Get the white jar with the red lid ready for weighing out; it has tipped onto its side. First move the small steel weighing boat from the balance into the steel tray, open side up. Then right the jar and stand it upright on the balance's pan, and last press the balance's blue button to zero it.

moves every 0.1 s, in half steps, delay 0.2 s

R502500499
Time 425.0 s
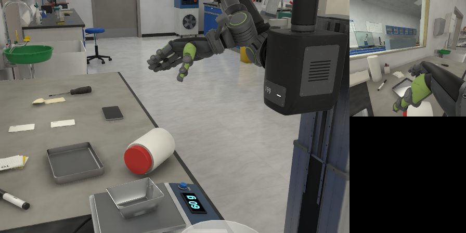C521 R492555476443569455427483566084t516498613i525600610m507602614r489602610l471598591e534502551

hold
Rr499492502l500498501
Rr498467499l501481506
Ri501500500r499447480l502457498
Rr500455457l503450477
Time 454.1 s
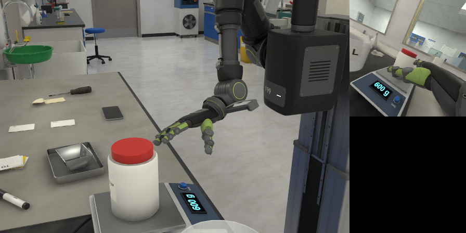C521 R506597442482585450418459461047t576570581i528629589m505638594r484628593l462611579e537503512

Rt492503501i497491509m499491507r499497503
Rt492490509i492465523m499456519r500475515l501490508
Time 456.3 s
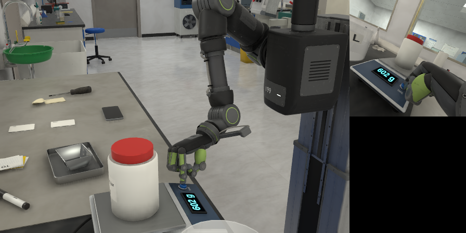C521 R502614440483585450418459460000t523546576i521553610m506550571r488546564l473544558e523518506

R501500502
R504484502
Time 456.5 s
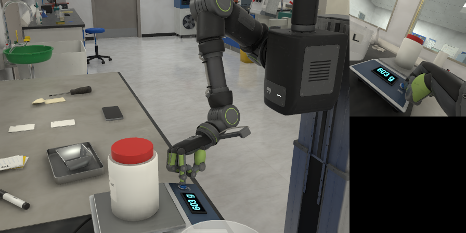C521 R502614440482584449418459460000t523546576i521553610m506550571r488546564l473544558e522519507

R511464501i500499500
R521444501
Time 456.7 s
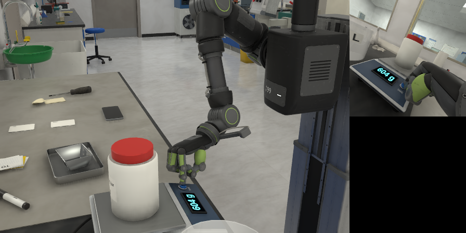C521 R502613441483585450418459460000t523546576i521553610m506550571r488546564l473544558e522518508

R532436498
R538438496
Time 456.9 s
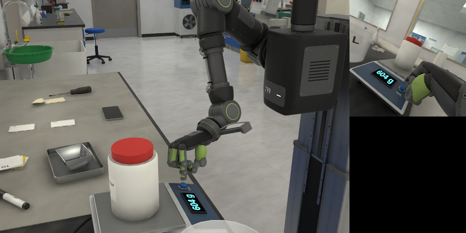C521 R504609441483585450418459460000t523546576i521553610m506550571r488546564l473544558e525514510

R539444495
R536450494
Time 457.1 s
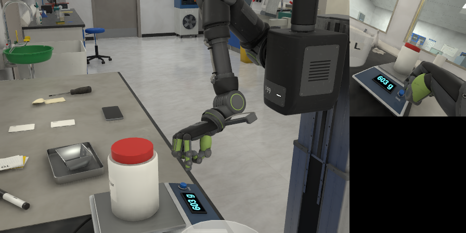C521 R507602440483585450418459460000t523546576i521553610m506550571r488546564l473544558e528509512

R532458495
R525468496
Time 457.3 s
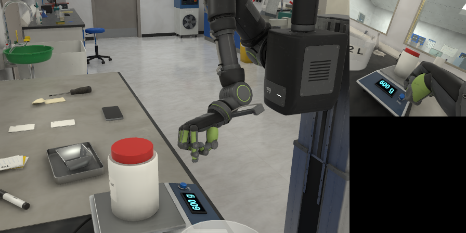C521 R511597440483585450418459460000t523546576i521553610m506550571r488546564l473544558e531505515

R518476496
R510486497
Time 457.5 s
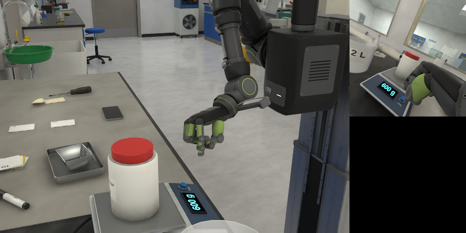C521 R514594440483585450418459460000t523546576i521553610m506550571r488546564l473544558e534503516

hold
hold
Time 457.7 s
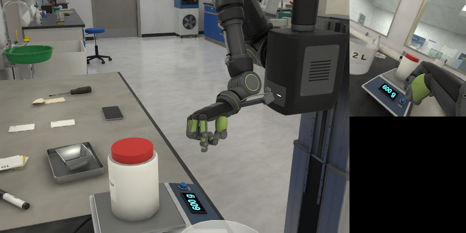C521 R515592440483585450418459460000t523546576i521553610m506550571r488546564l473544558e535502517

hold
hold
Ri500501500
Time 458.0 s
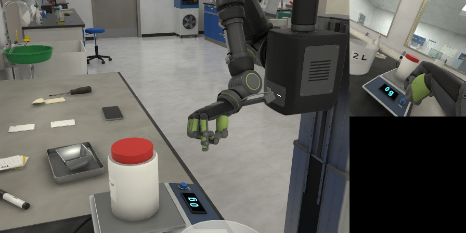C521 R515592439483585450418459460000t523546576i521553610m506550571r488546564l473544558e535502517

Rt499499509i499509503m500499506r500500502
Rt497489527i500525504m499505524r500498517l500498507
Rt495469536i501538502m499527540r499511539l499504525
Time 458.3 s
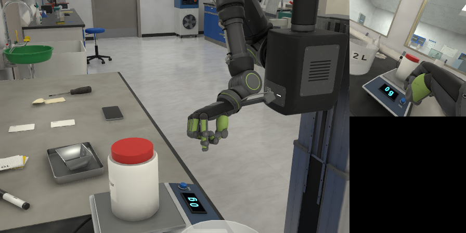C521 R515592439483585450418459460000t523546577i521555610m506550572r488546564l473544558e535502517

Rt494457528i503534499m500543537r499539545l498527537
Rt496461514i505525496m501541521r499553530l497550527
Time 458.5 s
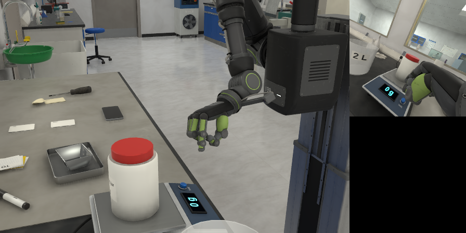C521 R515592439483585450418459460011t520538600i520575614m505554595r488543582l473541567e535502517

Rt498475502m502531504r501540511l496550509
Rm501516499r502526497l500531496
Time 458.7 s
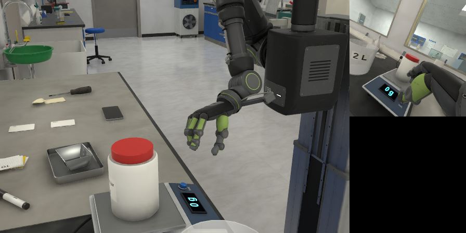C521 R515592439483585450418459460064t517509614i523593612m505586615r487577612l471565596e535502517

Rl501512495
Rl502504498
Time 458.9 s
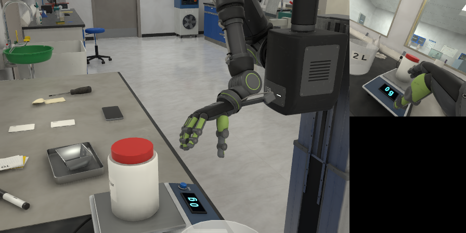C521 R515592439483585450418459460082t516500614i525597611m506599615r488595612l469593593e535502517

hold
hold
